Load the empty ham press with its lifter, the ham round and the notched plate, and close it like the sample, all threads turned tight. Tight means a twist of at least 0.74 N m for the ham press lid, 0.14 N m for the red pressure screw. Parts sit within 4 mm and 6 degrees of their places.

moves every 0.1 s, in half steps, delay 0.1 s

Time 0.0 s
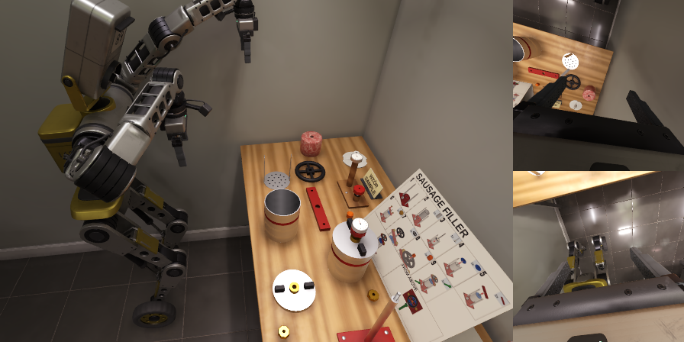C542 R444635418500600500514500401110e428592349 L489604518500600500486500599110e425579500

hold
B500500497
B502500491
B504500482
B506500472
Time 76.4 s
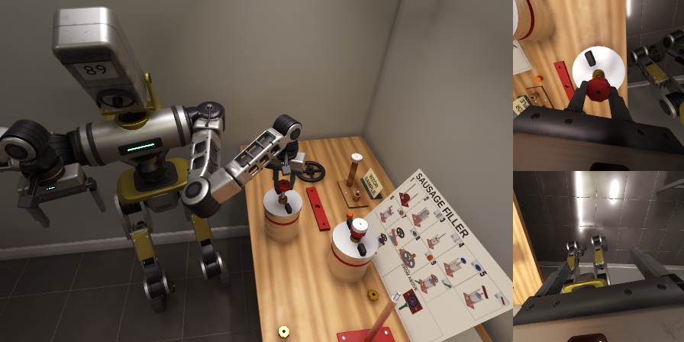C542 R392635359500600500407500464110e320592358 L518668413500600500404500529038e462643379

L500510500e500510504
L500512500e500510504
L500512500499500502500e502508501
L500510500e502510501
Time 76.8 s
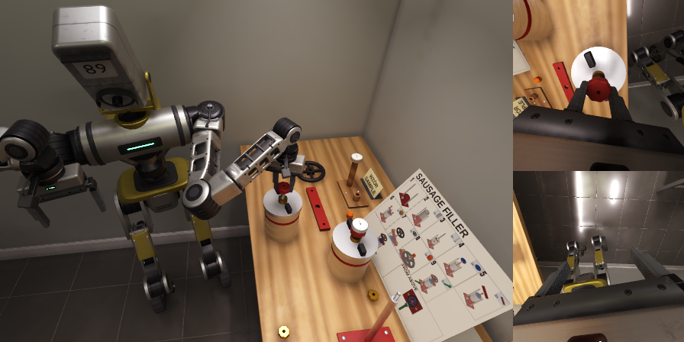C542 R392635359500600500407500464110e320592358 L518670413500600500404500529038e461644379

L500508500e503514503
L500508500
L500510500
R500500500 L500500500
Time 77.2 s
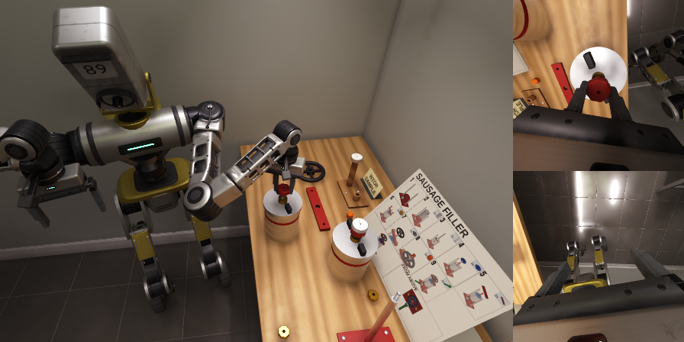C542 R391635359500600500407500464110e320592358 L518672413500600500404500529038e462647380

hold
hold
hold
hold
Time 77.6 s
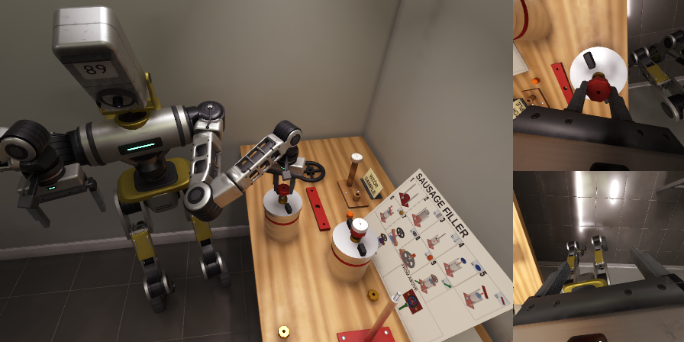C542 R392635359500600500407500464110e320592358 L518672413499600500404499529038e462647380

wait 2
L499500502
L497500501
L496500500
L496500499
L497500497
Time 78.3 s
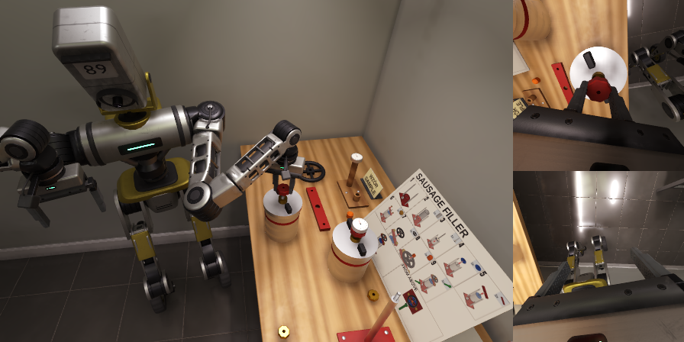C542 R392635359500600500407500464110e320592358 L518672414500600500404500529038e461647380

L500500496
L502500494499500502500
L503500499
L503500503
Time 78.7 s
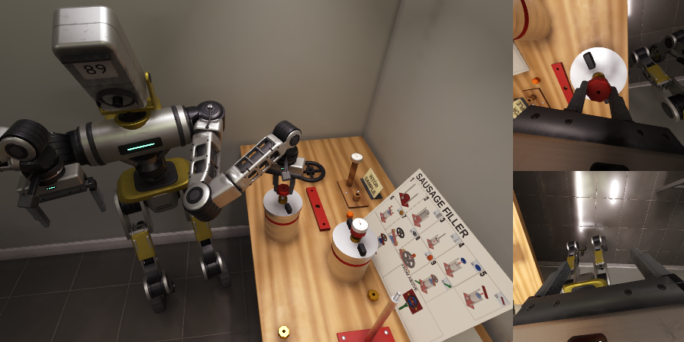C542 R392635359500600500407500464110e320592358 L518672413500600500404499529038e462647380

L500500504e501492498
L499500504
L497500501
L499500497
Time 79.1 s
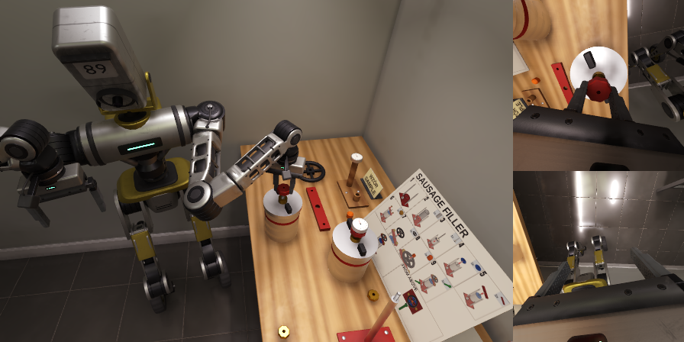C542 R392635359500600500407500464110e320592358 L518672414500600499404500529038e462646380

L499500497
hold
hold
hold
L500504500e501512503
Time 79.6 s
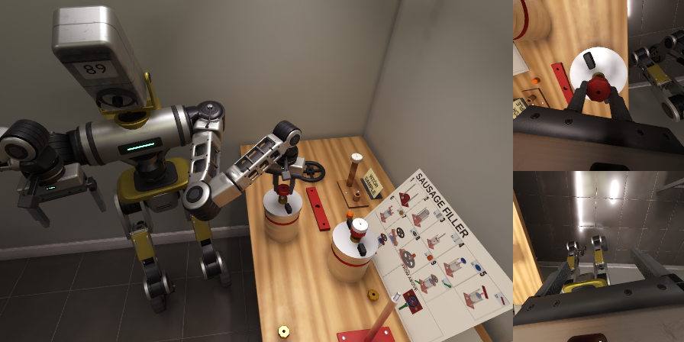C542 R392635359500600500407500464110e320592358 L518672413500600500404500529038e461646380

hold
L500506500
hold
hold
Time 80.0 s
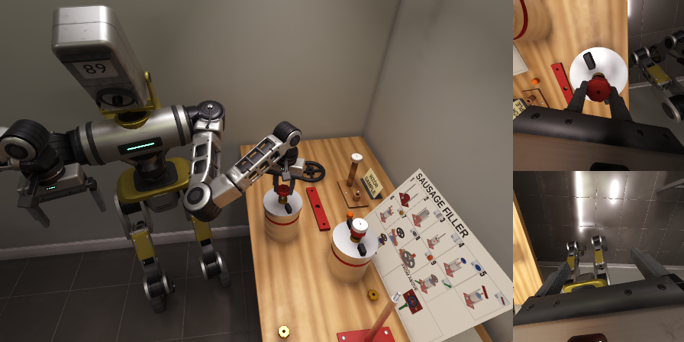C542 R392635359500600500407500464110e320591358 L518673413500600500404500529038e461647380

L500500500
hold
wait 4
L500500500502508501500
L500500500502524501500
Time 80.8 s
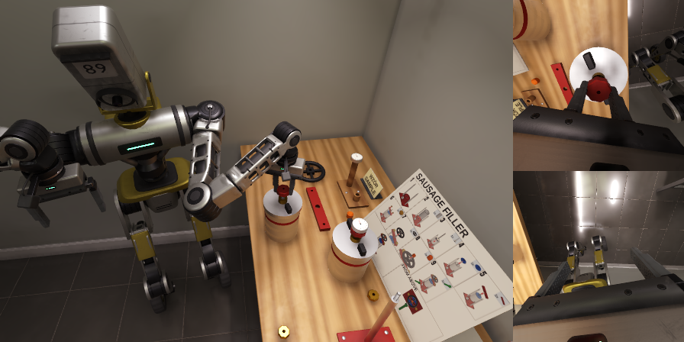C542 R392635359500600500407500464110e320591358 L518673413500600499405500531038e461647380

L500500500502556501500
L500500500502586501500
L498500499502600501500
L498500499502604501500
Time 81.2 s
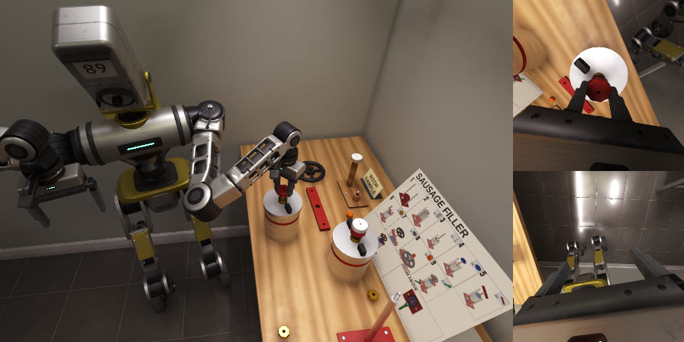C542 R392635359500600500407500464110e320591358 L518673413500600499428500569038e462648380

L500500500502606501500
L500500500502606501500
L497500501502606501500
L497500501502606501500
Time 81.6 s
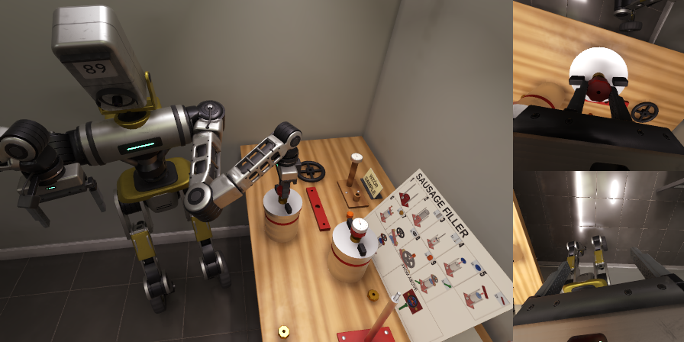C542 R392635359500600500407500464110e320591358 L518673413499600500507500600038e462648380

L499500502502604501500
L499500502502604501500
L499500502503604499500
L499500502503606499500
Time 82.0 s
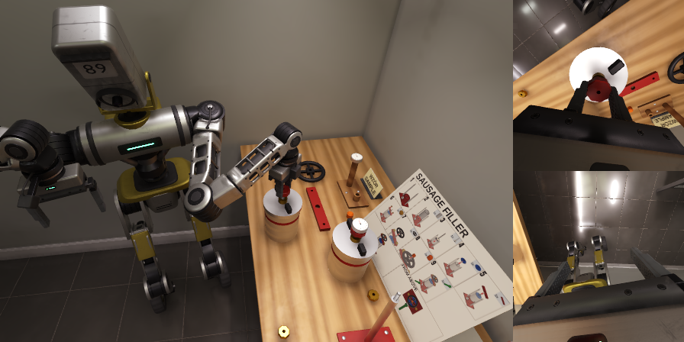C542 R392635359500600500407500464110e320591358 L518673413499600500574500567038e462648380

L499500502502606501500
L499500502500606500500
L499500502501604498500
L499500502501604498500
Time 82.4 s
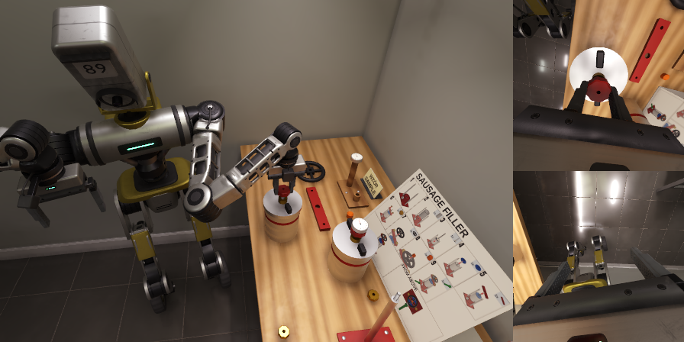C542 R392635359500600500407500464110e320591358 L518673413499600501600501506038e462648380

L499500502500604500500
L499500502500598500500
L501500503500564500500
hold
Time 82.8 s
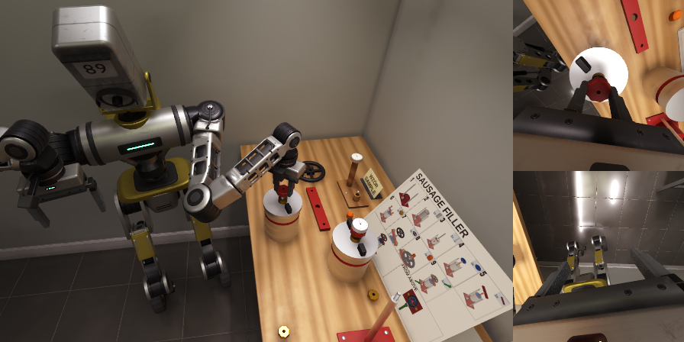C542 R392635359500600500407500464110e320591358 L518673413500600501577501437038e461649380

hold
hold
L500500500498490499515
L500500500498476499500
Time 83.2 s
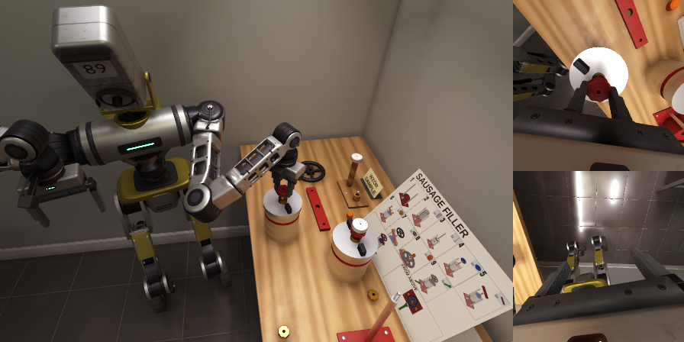C542 R392635359500600500407500464110e320591358 L518673413500600501578500437052e461649380

L500500500500440500500
L500500500500406500500
L500500500500390500500
L500500500498388499500
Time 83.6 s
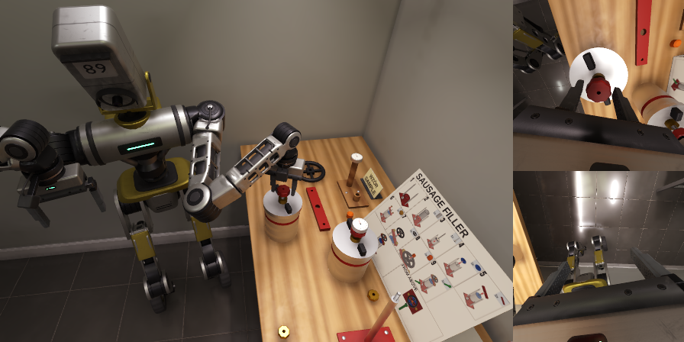C542 R392635359500600500407500464110e320591358 L518673413500600501600500491053e461648380

L500500500497386501500
L500500500499386502500
L500500500499386502500
L501500498500386500500
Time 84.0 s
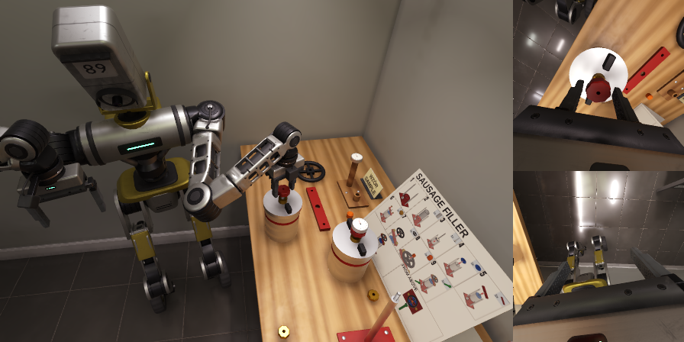C542 R392635359500600500407500464110e320591358 L518673413499600500573501568053e461648380

L501500498500386500500
L500500500498388499500
L500500500498386499500
L500500500499386502500e502504501
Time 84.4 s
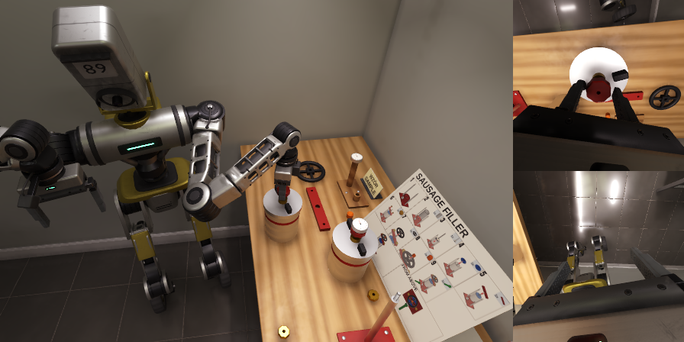C542 R392635359500600500407500464110e320591358 L518673413500600499499501600053e461647380

L500500500499386502500
L502500501498386499500
L500500500498386499500e499506502
L500500500499386502500
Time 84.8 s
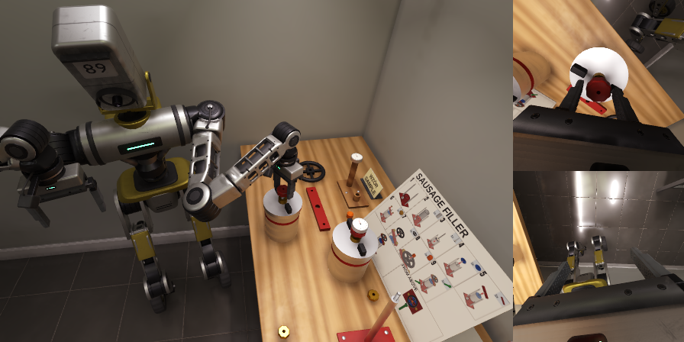C542 R391635359500600500407500464110e320591358 L518673413501600499425501567053e461648380

L500500500499386502500
L500500500500388500500e499504502
L500500500498388499500
L500500500498386499500e501508503
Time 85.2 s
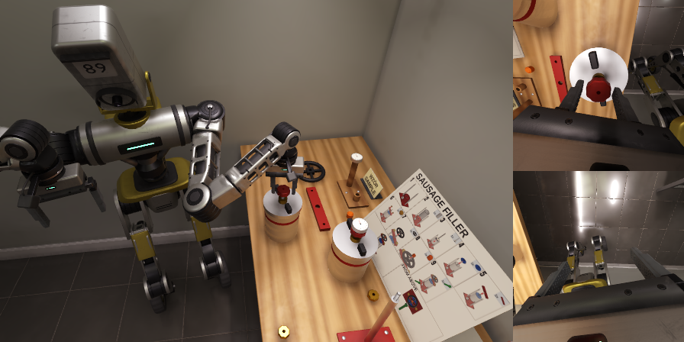C542 R391635359500600500407500464110e320591358 L518673413501600499400501500053e461648380

L500500500500386500500
L499500502499386502500
L500500500498386499500
L500500500500386500500e501506503
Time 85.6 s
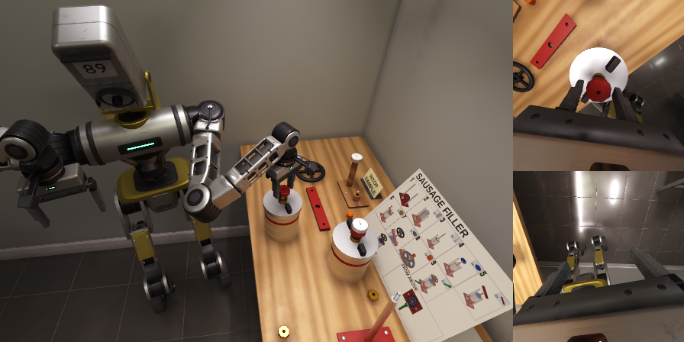C542 R392635359500600500407500464110e320591358 L518673413502600500441501419053e461649380

L500500500499386502500
L500500500499394502500
L500500500500432500500
L500500500500476500473
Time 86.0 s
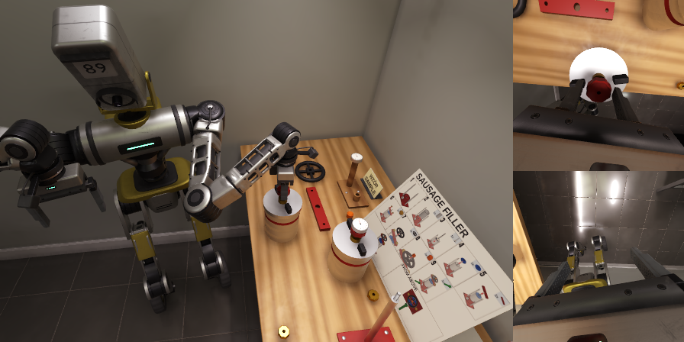C542 R392635359500600500407500464110e320591358 L518673413501600501507501400053e461649381

L500500500500506500500
L500500500500524500500
L500500500501556498500
L500500500501586498500
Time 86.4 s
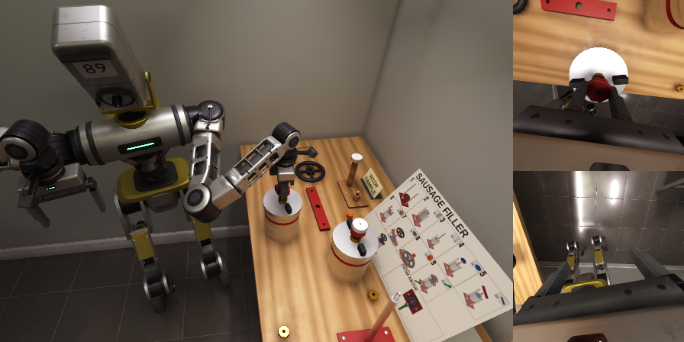C542 R392635359500600500407500464110e320591358 L518673413501600500488501401038e461649381

L502500501500602500500
L502500501501606498500
L500500500501606498500
L500500500501606498500
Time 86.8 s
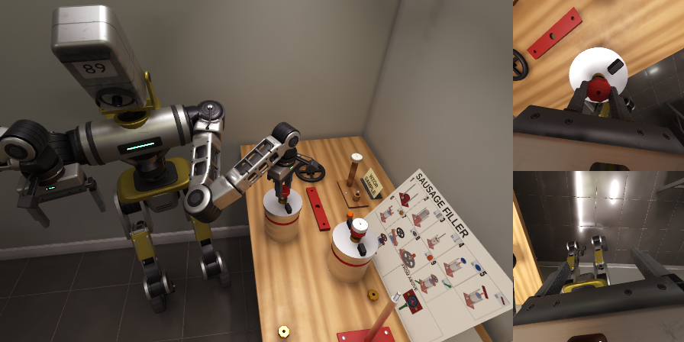C542 R392635359500600500407500464110e320591358 L518674413501600500423500436038e461650381

L500500500501606498500e496496499
L500500500501606498500
L500500500501606498500
L500500500501606498500
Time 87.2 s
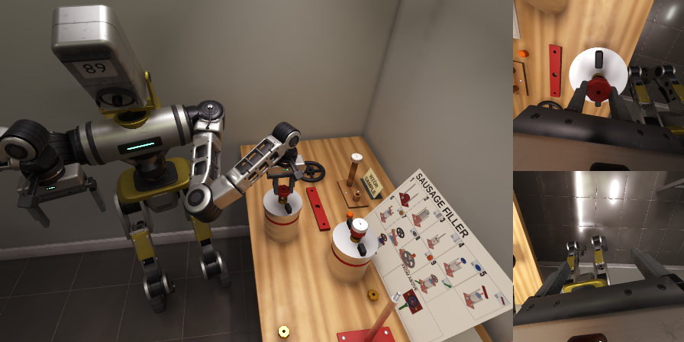C542 R392635359500600500407500464110e320591358 L518674413500600499400500508038e462649381

L500500500501606498500e496498499
L500500500501606498500
L500500500499606497500
L500500500499606497500e496500499
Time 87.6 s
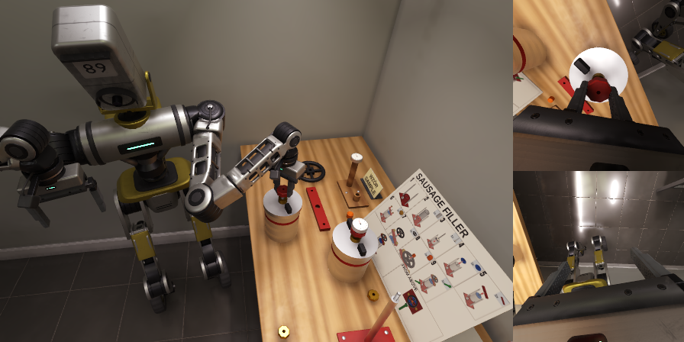C542 R392635359500600500407500464110e320591358 L518674413499600499435500576038e462649381

L500500500499606497500
L500500500499606497500
L500500500499606497500e496496499
L500500500499606497500
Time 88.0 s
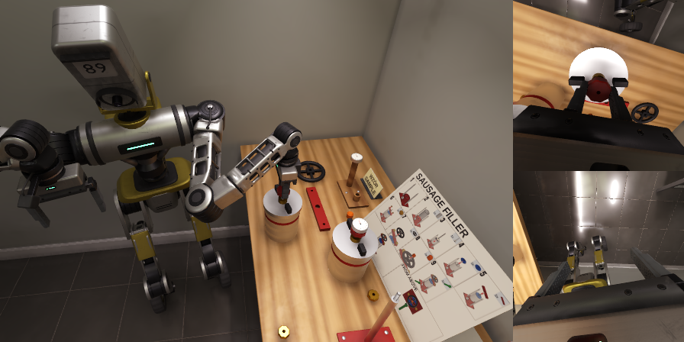C542 R392635359500600500407500464110e320591358 L518674413499600500506500600038e462649380

L500500500499604497500
L500500500499604497500
L500500500499606497500
L500500500499606497500
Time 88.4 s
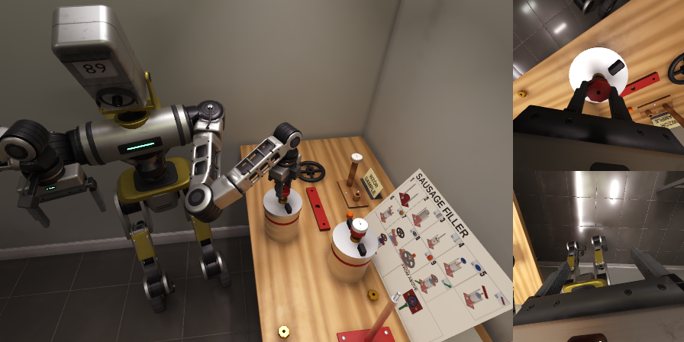C542 R392635359500600500407500464110e320591358 L518674413499600500574501567038e462649381

L500500500499606497500
L500500500499606497500e496496499
L500500500501606498500
L500500500501606498500
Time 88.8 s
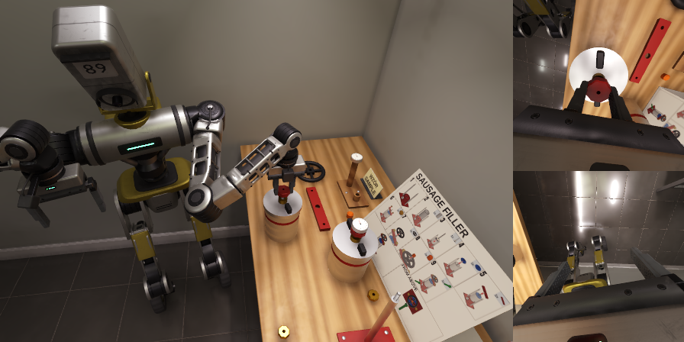C542 R392635359500600500407500464110e320592358 L518674413499600501600501496038e461649380

L500500500501606498500
L500500500501598498500
L500500500501564498500
hold
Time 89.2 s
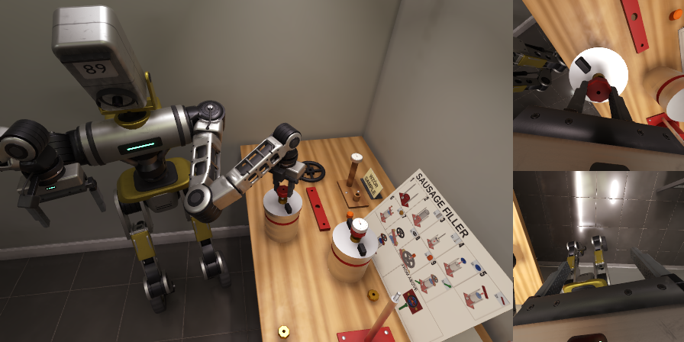C542 R392635359500600500407500464110e320592358 L518674413500600501577501436038e461650381

hold
hold
L500500500498492499515
L500500500498476499500
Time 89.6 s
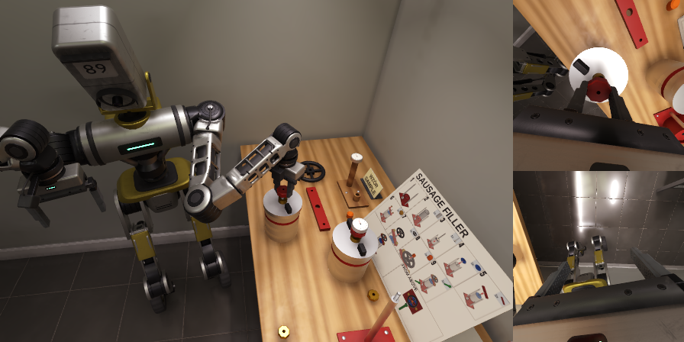C542 R392635359500600500407500464110e320592358 L518674413500600500577501436046e462650381

L500500500501440498500
L500500500500406500500
L500500500500390500500
L500500500500388500500
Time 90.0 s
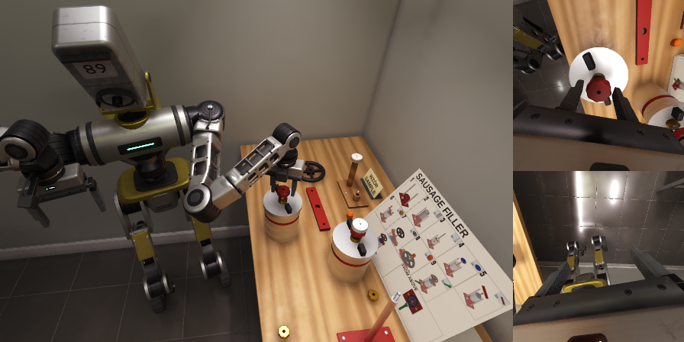C542 R392635359500600500407500464110e320592358 L518674413500600500600500491053e461649380

L500500500500388500500
L500500500497386501500
L500500500497386501500
L500500500500386500500
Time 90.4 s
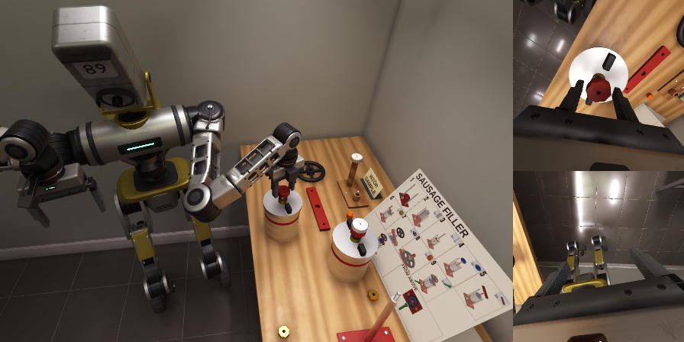C542 R392635359500600500407500464110e320592358 L518674413499600499574501567053e461648380

L500500500500386500500
L500500500498386499500
L500500500497386501500
L500500500499386502500e504504501
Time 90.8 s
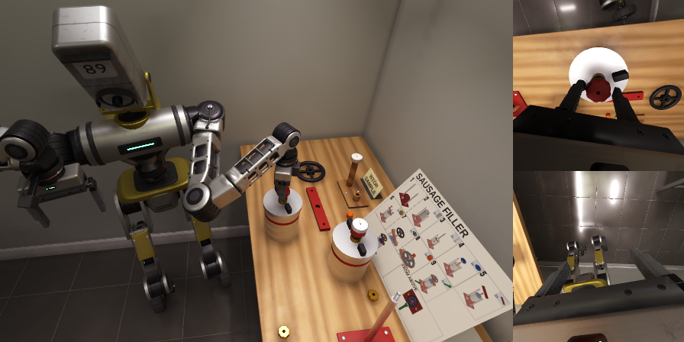C542 R392635359500600500407500464110e320592358 L518674413500600499500501600053e461648380

L500500500499386502500
L500500500500386500500
L500498500498386499500e499504502
L500500500498386499500
